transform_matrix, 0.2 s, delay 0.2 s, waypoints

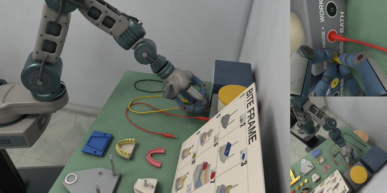R 733 -42 54, 69 -23 -68, -24 82 -52, 22, tips 0 -26 158, 14 0 160, 0 14 160, -18 0 157. Base. Camera 533 -683 607, 1 78 -62, 100 -4 -2
matrix: -0.680 -0.239 0.693 0.733 -0.525 0.819 -0.232 -0.042 -0.512 -0.522 -0.682 0.054; gripper: 0.022; thumb: 0.000 -0.026 0.158; index: 0.014 0.000 0.160; middle: 0.000 0.014 0.160; ring: -0.018 0.000 0.157
base: 0.000 0.000 0.000

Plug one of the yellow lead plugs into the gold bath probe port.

matrix: -0.672 -0.231 0.703 0.731 -0.526 0.818 -0.234 -0.042 -0.521 -0.527 -0.671 0.054; gripper: 0.007; thumb: 0.000 -0.027 0.158; index: 0.003 0.000 0.154; middle: 0.000 0.002 0.154
